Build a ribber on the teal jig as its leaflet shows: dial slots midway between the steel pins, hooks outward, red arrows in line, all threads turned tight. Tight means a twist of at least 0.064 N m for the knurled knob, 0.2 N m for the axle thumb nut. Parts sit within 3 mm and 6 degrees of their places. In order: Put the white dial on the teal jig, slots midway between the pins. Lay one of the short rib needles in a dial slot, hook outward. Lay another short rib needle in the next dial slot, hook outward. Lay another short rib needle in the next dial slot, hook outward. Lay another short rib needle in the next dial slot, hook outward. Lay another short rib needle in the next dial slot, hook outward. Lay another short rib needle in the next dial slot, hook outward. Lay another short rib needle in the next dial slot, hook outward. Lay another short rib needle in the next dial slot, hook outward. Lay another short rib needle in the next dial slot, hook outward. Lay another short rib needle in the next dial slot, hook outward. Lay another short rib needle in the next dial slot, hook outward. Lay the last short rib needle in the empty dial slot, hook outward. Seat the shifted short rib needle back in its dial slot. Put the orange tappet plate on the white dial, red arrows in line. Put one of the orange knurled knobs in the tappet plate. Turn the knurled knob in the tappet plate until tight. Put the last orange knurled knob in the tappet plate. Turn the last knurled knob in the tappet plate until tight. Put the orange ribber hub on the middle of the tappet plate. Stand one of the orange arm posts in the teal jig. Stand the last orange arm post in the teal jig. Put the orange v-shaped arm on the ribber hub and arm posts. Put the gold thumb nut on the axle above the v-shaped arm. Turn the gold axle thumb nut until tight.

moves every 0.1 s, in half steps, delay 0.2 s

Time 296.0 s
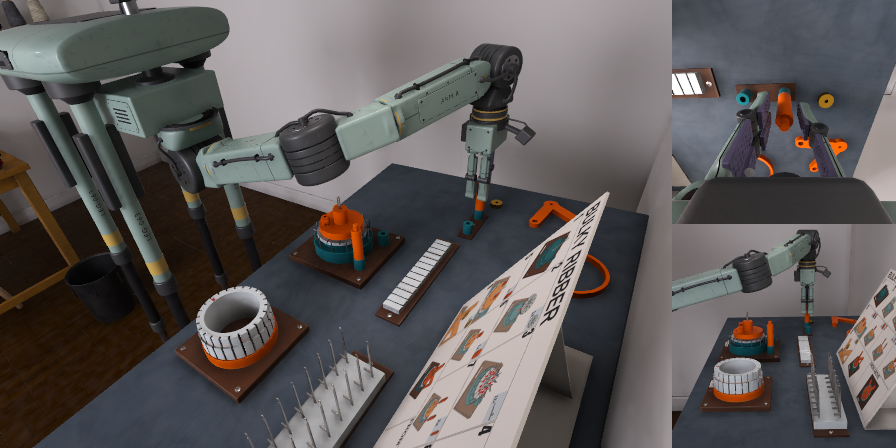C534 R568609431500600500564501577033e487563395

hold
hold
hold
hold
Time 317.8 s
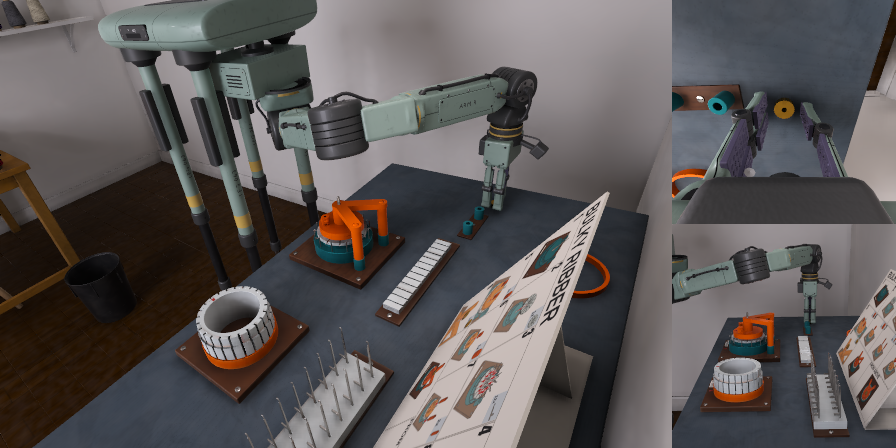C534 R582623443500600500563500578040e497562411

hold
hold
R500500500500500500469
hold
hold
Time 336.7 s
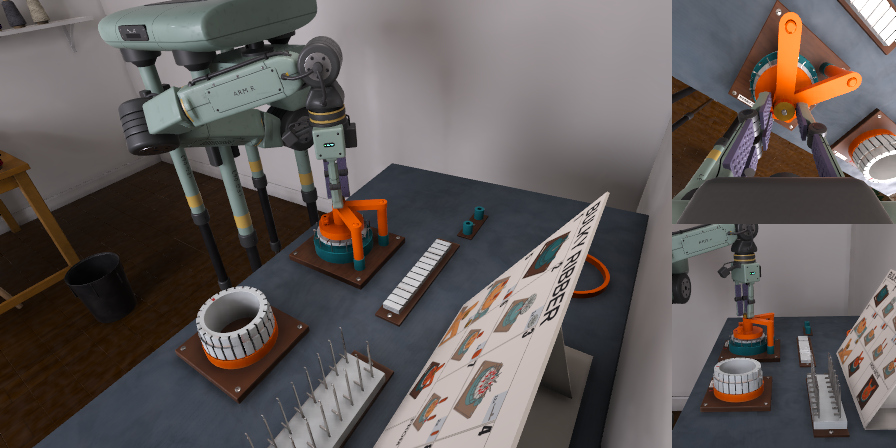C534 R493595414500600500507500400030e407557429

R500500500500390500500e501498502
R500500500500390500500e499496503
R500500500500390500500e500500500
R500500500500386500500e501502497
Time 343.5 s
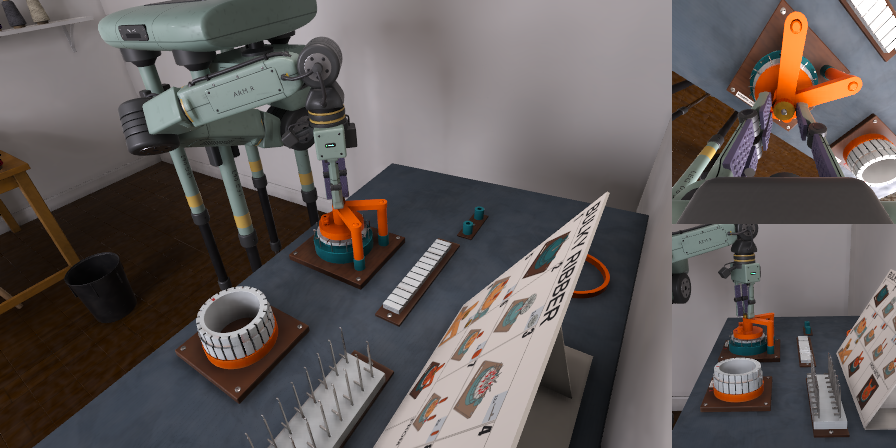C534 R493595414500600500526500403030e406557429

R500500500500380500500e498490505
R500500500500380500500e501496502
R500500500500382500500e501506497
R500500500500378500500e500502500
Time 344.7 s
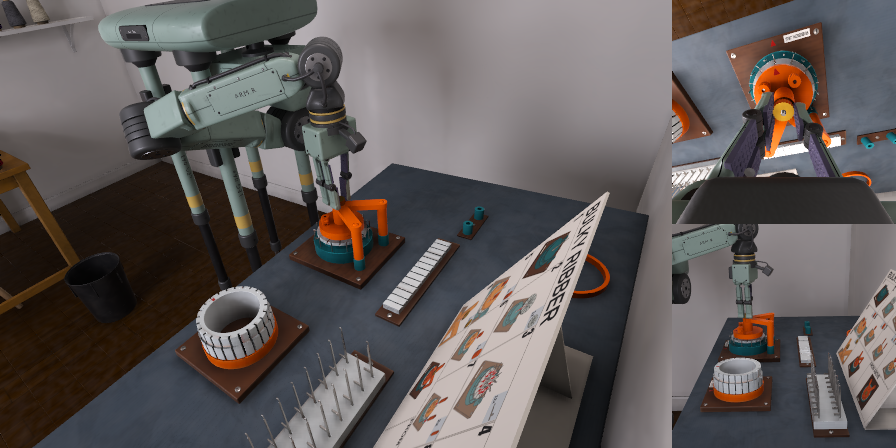C534 R493595414500600500578500562023e407559428

hold
R497500499500546500500e495470518
R497500499500592500500e492444535
R497500499500610500500e496454529
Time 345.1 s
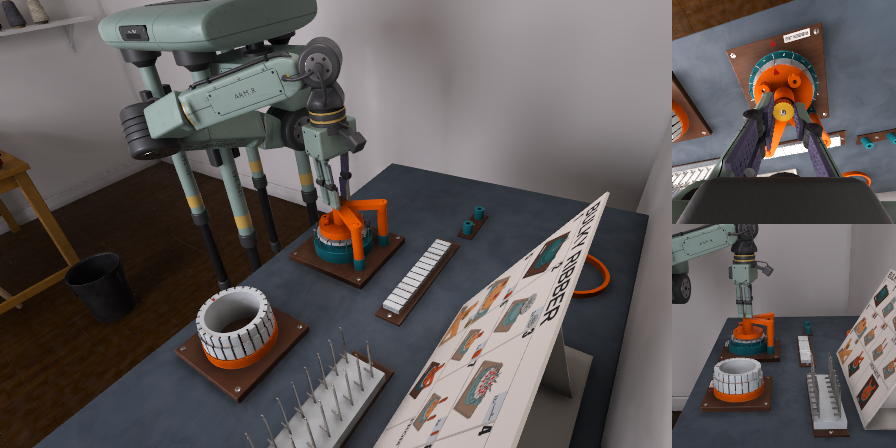C534 R493595414501600500580500560023e406556429

R498500501501612502500e500470518
R498500501501616502500e501488506
R498500501501616502500e502500499
R498502501501614502500e501502497
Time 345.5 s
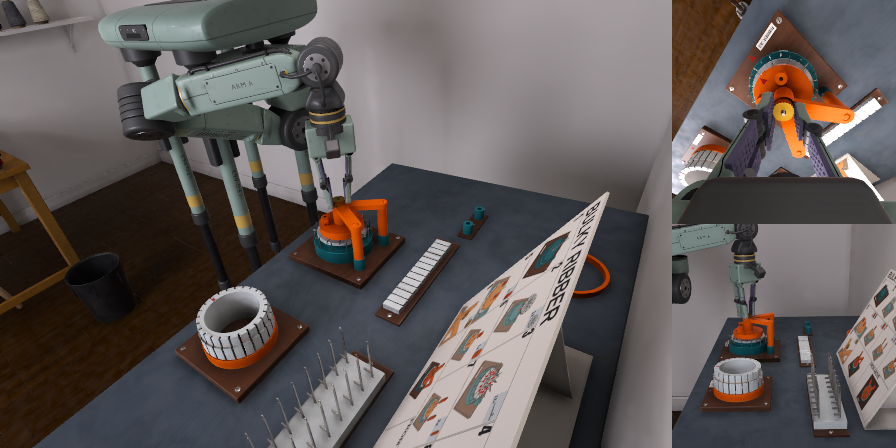C534 R493595414501600500600499496023e406550433

R498502501501614502500e502498499
R498502501501614502500e500506496
R498502501501612502500e501496502
R498502501501616502500e502492504
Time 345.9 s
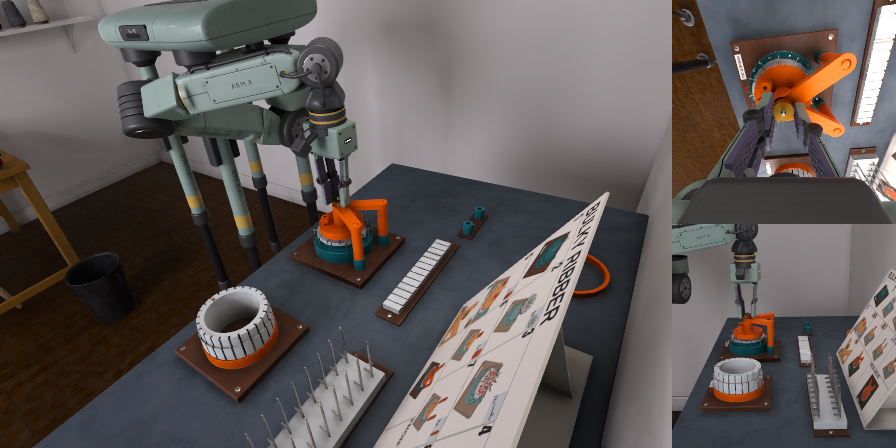C534 R493595414501600500558500419023e406550433

R498502501501616502500e501502497
R499502503500612500500e501510493
R499502503500614500500e501504497
R499502503500612500500e500500500
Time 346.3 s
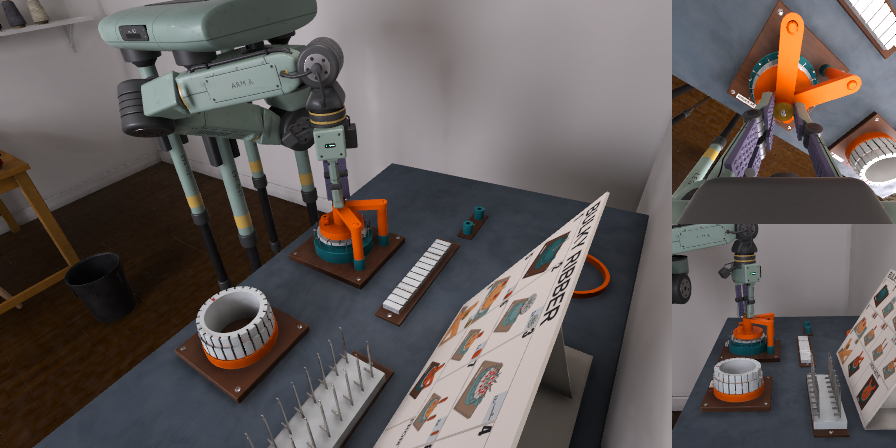C534 R493595414500600500479500402023e406550433

R499502503500612500500e501498502
R499502503500612500500e501496502
R499502503500612500500e500500500
R501502502500612500500e500506496
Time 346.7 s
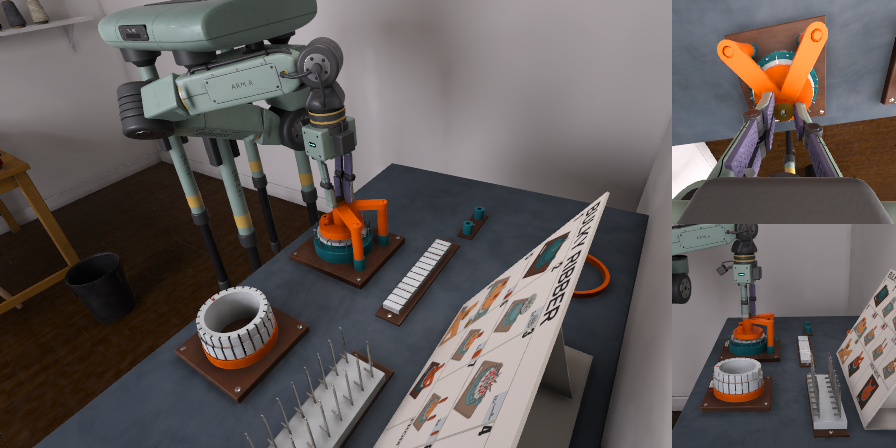C534 R493595414500600500415500447022e406550433

R501502502500614500500e501498502
R501502502500614500500e500494504
R500502500500614500500e499504498
R500502500500614500500e499508494
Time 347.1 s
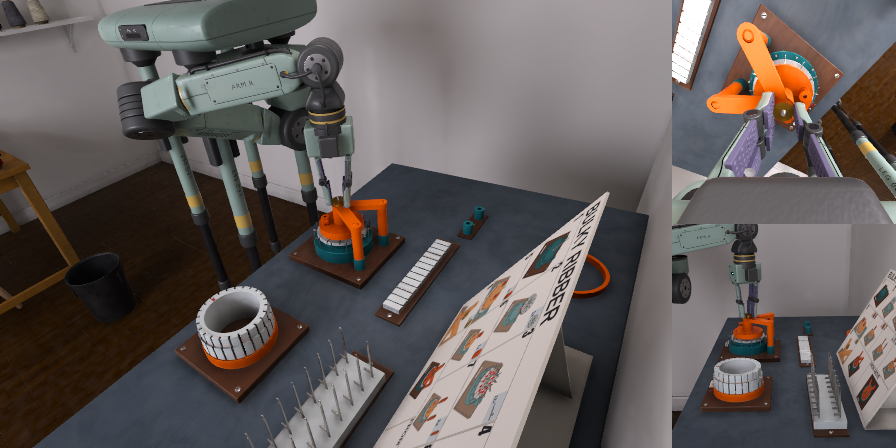C534 R493595414500600500403500525022e406549434

R500500500500610500500e499502498
R500500500500612500500e498492505
R500500500500606500500e498496505
R500500500500568500500
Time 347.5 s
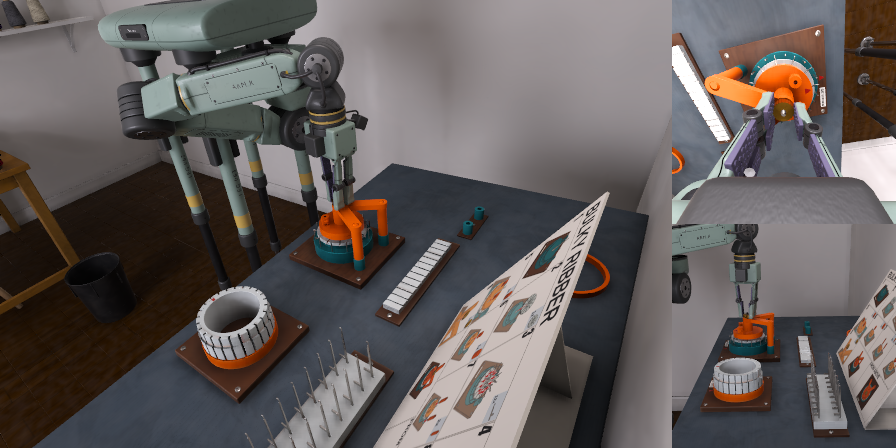C534 R493595414500600500452500588022e406550433

R500500500500526500500e499504498
hold
hold
R500500500500500500510
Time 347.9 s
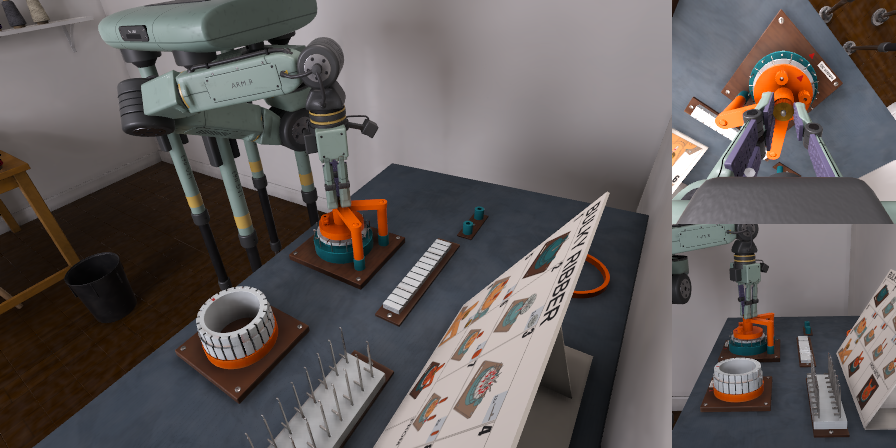C534 R493595414500600500490500600022e406550433

R500500500500500500507
hold
hold
R500500500500492500500
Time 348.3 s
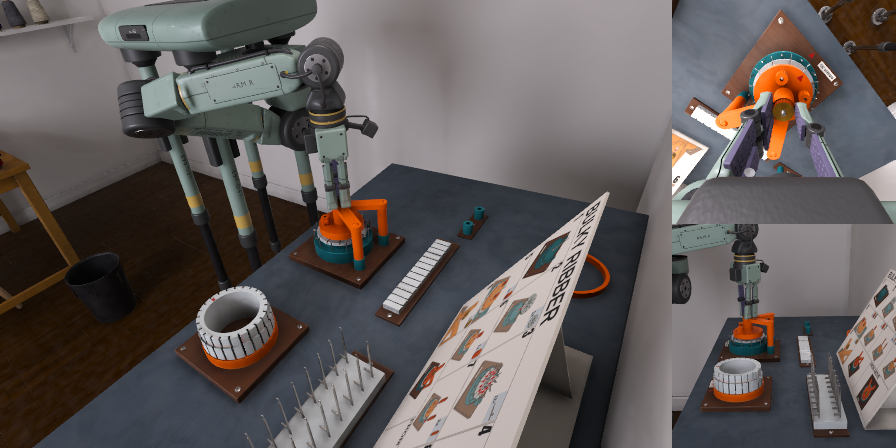C534 R493595414500600500491500600029e406550433

R500500500500454500500
R500500500500414500500
R499502498500394500500e503528483
R500502500500388500500e501512493
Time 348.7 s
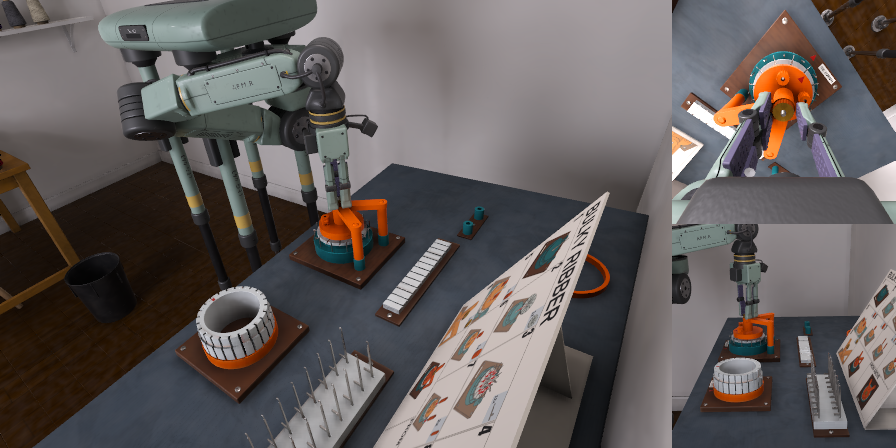C534 R493595414500600500469500595030e406555430

R498500501500390500500e501504497
R500500500500388500500e500500500
R500500500500388500500e502500499
R500500500500386500500e502502499
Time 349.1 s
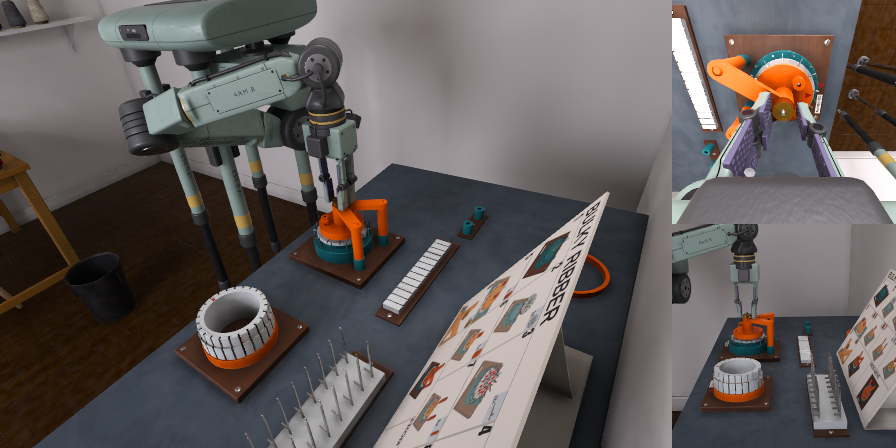C534 R493596414500600500410500544030e406557429

R500500500500386500500e501496502
R500500500501388502500e502498499
R500500500500388500500e503504496
R500500500500390500500e499496503
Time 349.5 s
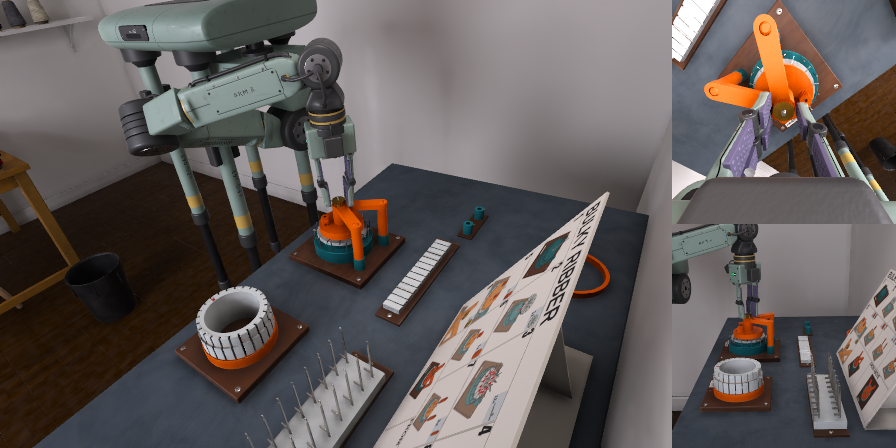C534 R493595414500600500407500464030e407557429

R500500500500390500500e500500500
R500500500500388500500e501504497
R500500500500388500500e501498502
R499500498500386500500e500500500
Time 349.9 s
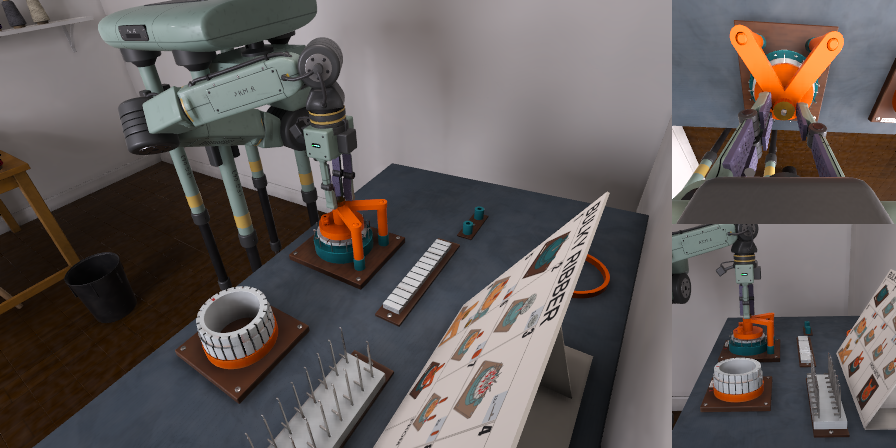C534 R493596414500600500461500408030e407557429

R500500500500388500500e501504497
R500500500500388500500e501496502
R500500500500388500500e499488507
R500500500500386500500e500500500
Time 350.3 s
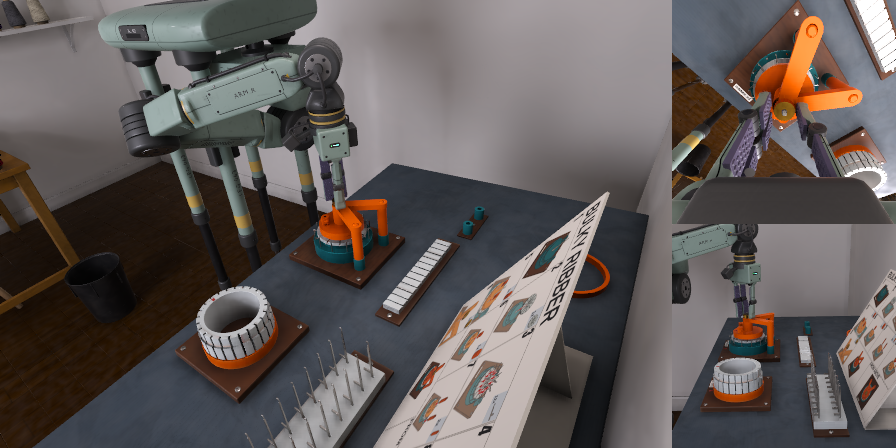C534 R493596414500600500540500408030e406557429

R500500500500388500500e501504497
R500500500500388500500e501496502
R500500500500390500500e501504497
R500500500500390500500e499504498
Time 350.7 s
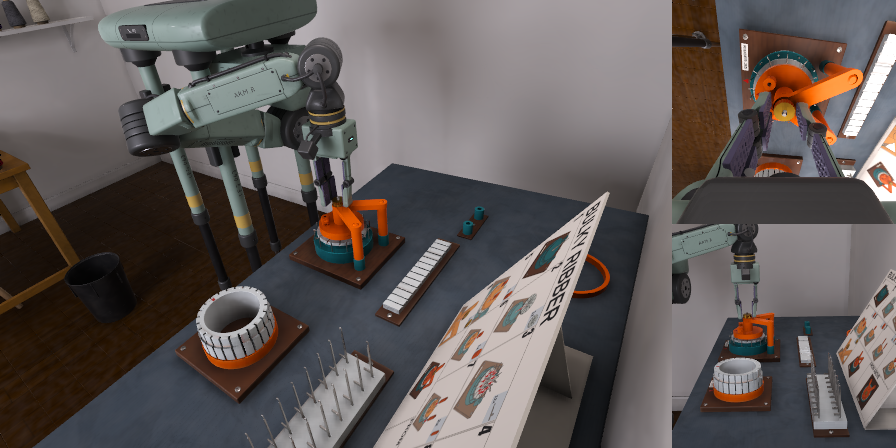C534 R493596414500600500594500467030e406557429

R500500500500388500500e499496503
R500500500500394500479e501498502
R500500500500432500500
R500500500500474500500
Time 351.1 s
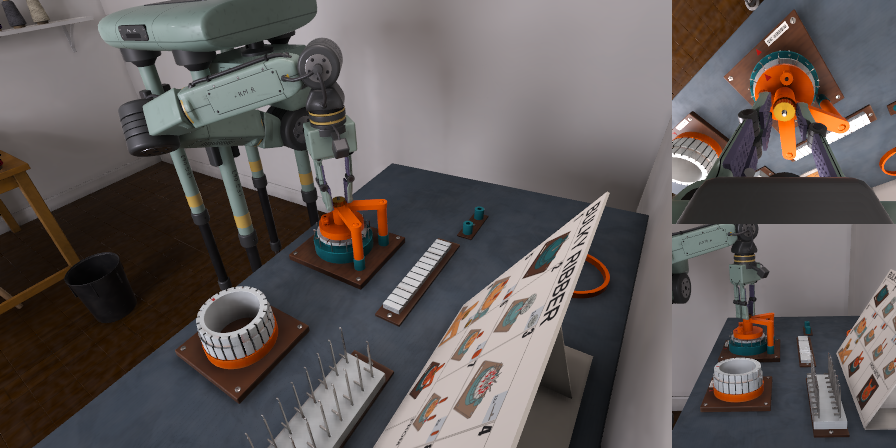C534 R493595414500600500590500544030e406557429

hold
R500500500500500500500
hold
hold
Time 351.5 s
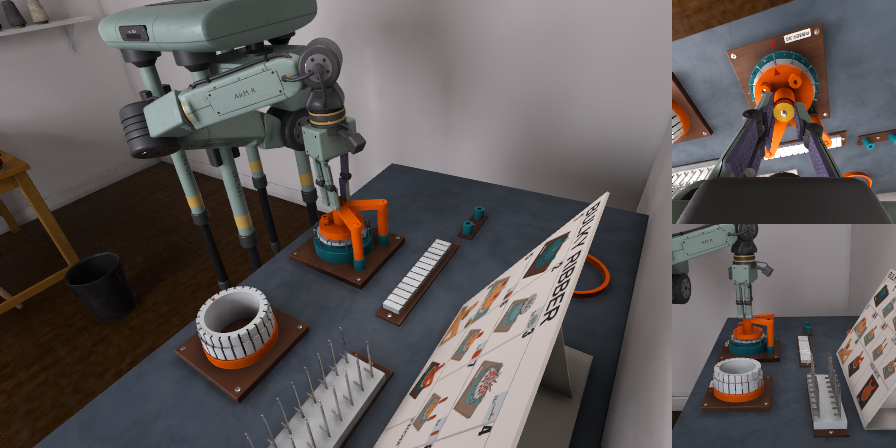C534 R493596414500600500579500562023e407558428

hold
R500500500500546500500e496472515
R500500500500590500500e493446532
R500500500500610500500e495458527
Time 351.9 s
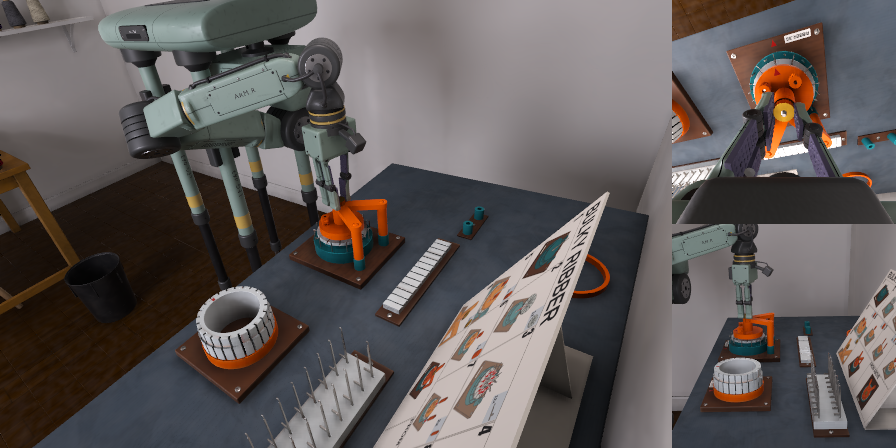C534 R493596414500600500580500560023e406556429

R500500500500612500500e500480513
R500500500500612500500e499496503
R500500500500610500500e500498500
R500500500500612500500e501496502
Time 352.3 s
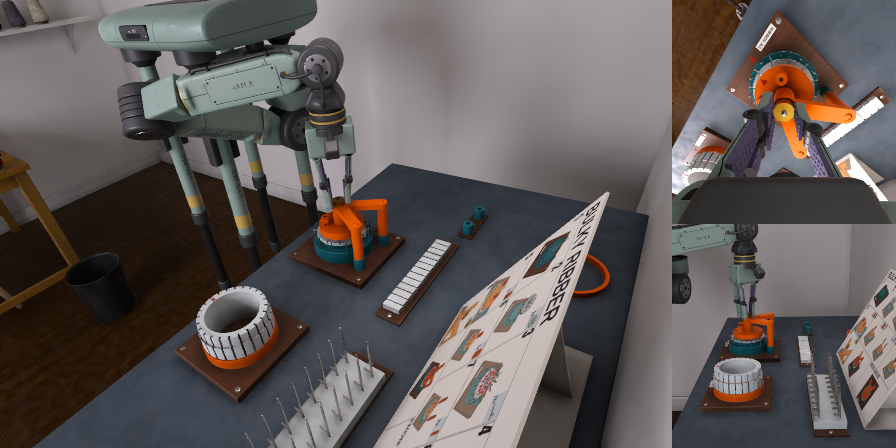C534 R493596414500600500599500485023e406550433

R498500501500612500500e501498502
R498500501500612500500e501506497
R498500501500612500500e500508496
R498500501500610500500e501496502
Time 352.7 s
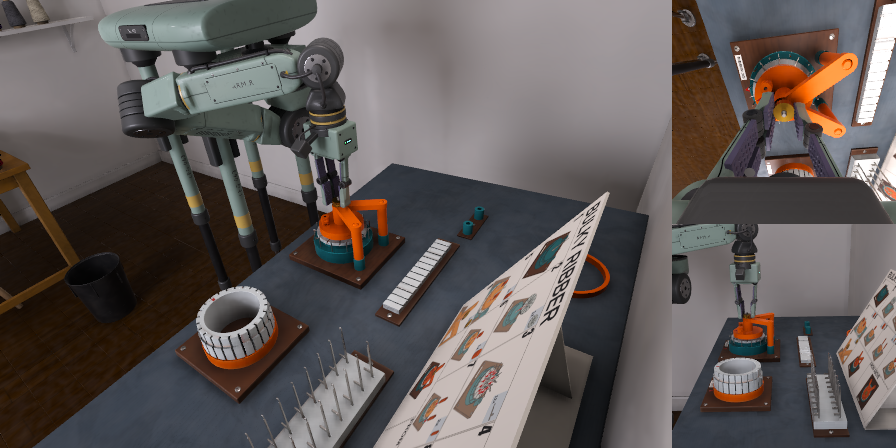C534 R493596414500600500557500418023e406550433

R498500501500612500500e501496502
R498500501500612500500e500502500
R498500501500610500500e500502500
R498498501500610500500e500500500
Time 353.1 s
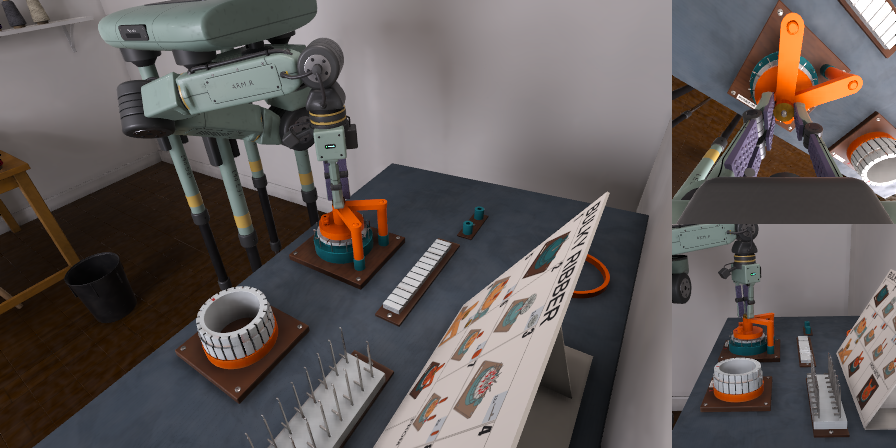C534 R493596414500600500479500402023e406550433

R498498501500614500500e500500500
R498498501500614500500e501498502
R498498501500614500500e501498502
R498498501500610500500e501504497
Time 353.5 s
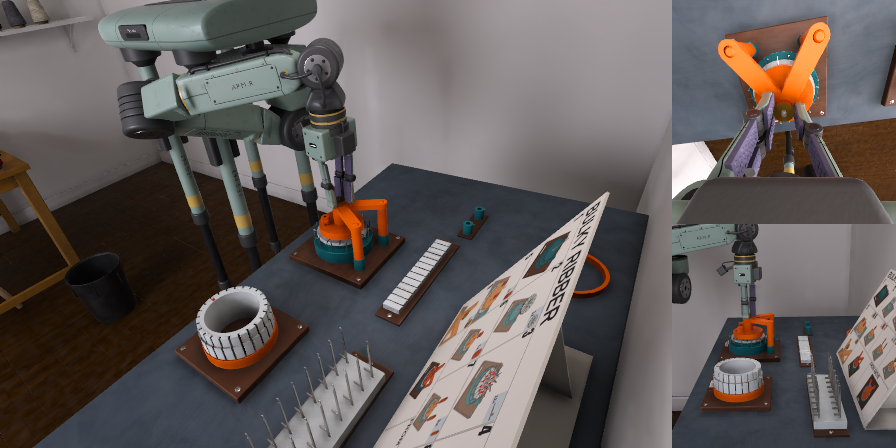C534 R493596414500600500415500448023e406550433

R499498503500612500500e502508495
R499498503500610500500e501496502
R499498503500614500500e501496502
R498498501500614500500e500500500
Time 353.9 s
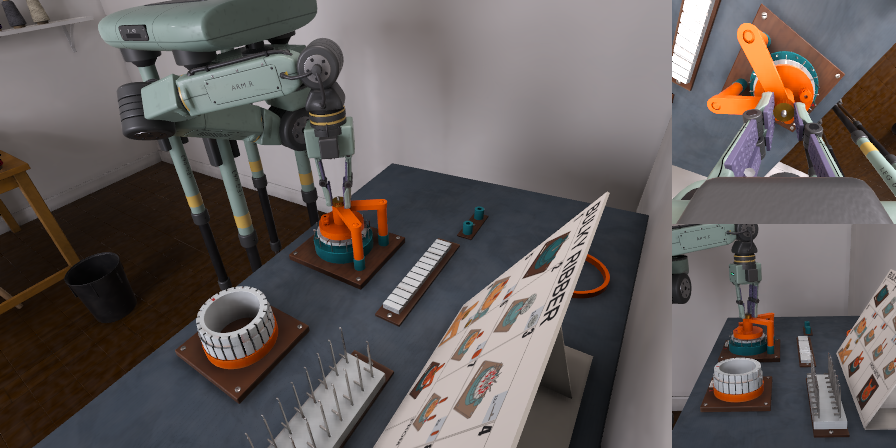C534 R493596414500600500403500525023e406550433

R498498501500608500500e501498502
R500500500500470500500e500498500
hold
hold
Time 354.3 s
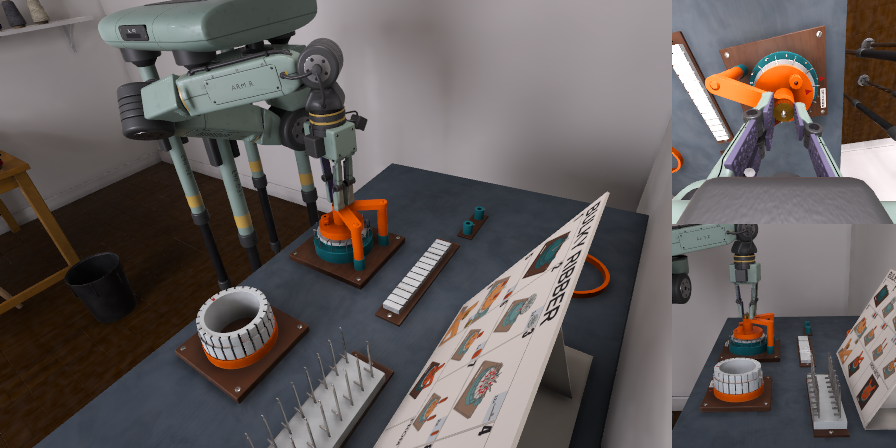C534 R493596414500600500443500582023e406550433

hold
hold
R501500502500496500513
hold
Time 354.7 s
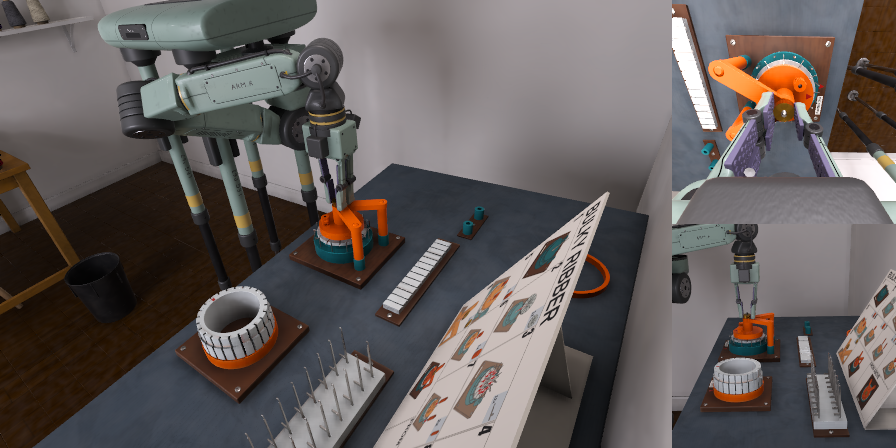C534 R493596414500600500420500560023e406550433

hold
hold
hold
hold
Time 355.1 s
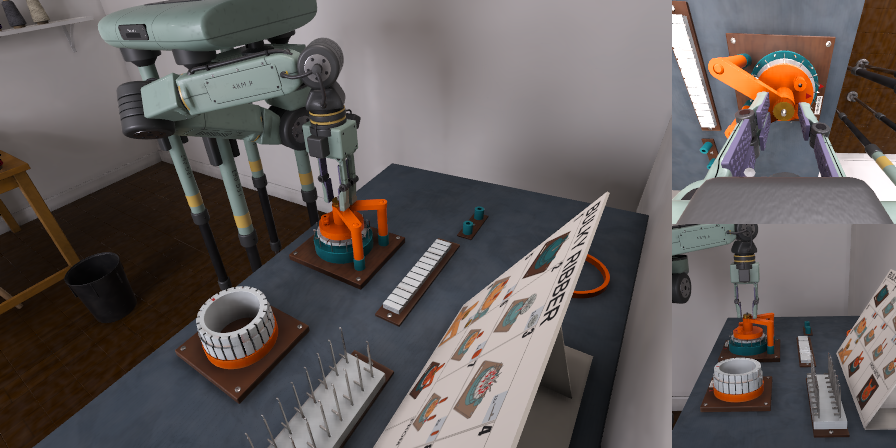C534 R493596414500600500419500558036e406550433

R500490500
R500466500
R500440500e512490497
R500420500e517492489
R499416498e523496482
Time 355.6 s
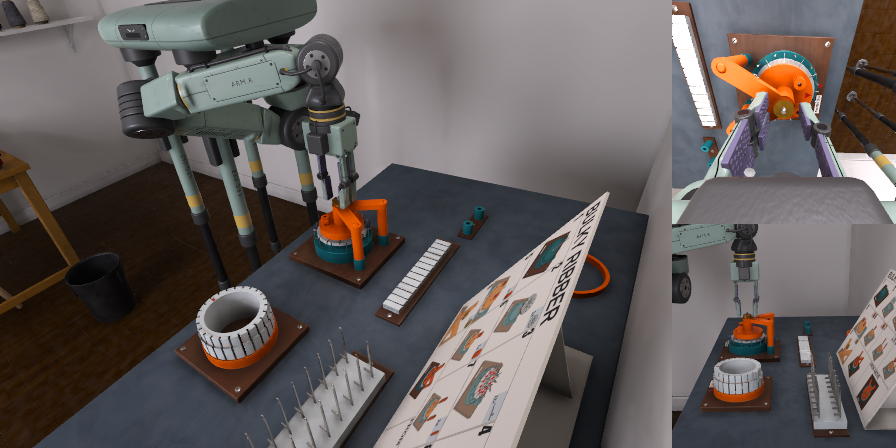C534 R493591414500600500419500558036e407549433

R499422498e524496481
R500444500e522502481
R500472500e515504486
R500492500
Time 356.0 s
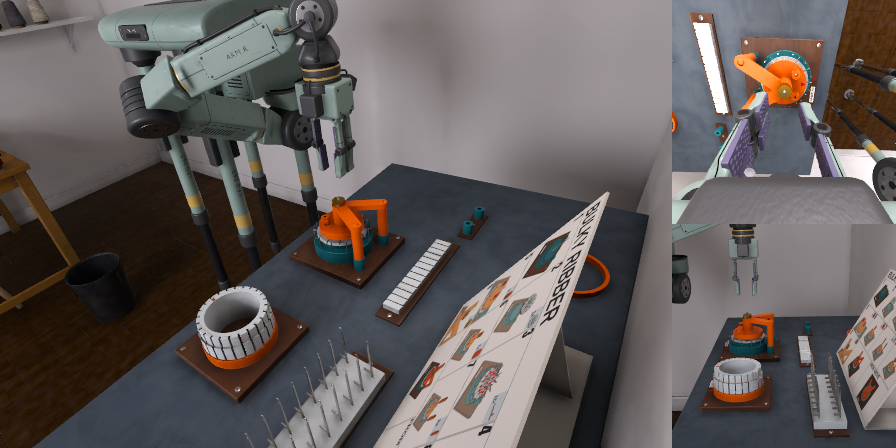C534 R493575414501600500419501558036e411548429

hold
hold
hold
hold
